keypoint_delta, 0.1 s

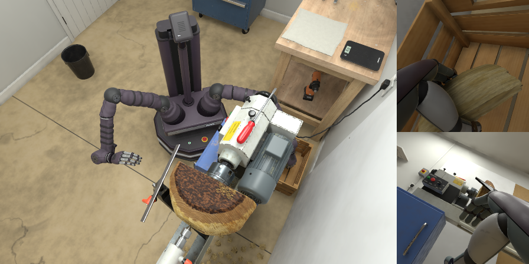R -387 1373 563, 92 34 -20, 33 -94 -10, 74, tips 15 -2 140, 21 86 141, 4 87 140, -13 87 136, -28 90 121. L 611 1932 767, -12 96 25, -40 -28 87, 46, tips 16 -2 141, 21 -69 140, 4 -56 138, -12 -60 135, -27 -70 121. Camera 2053, -3 88 48, 100 3 0

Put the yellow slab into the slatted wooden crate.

R500500500498505500501496499t500500500i500500500m500500500r500500500l500500500 L499538500510505487496497513t500486501i499512498m500500500r500500500l500503500
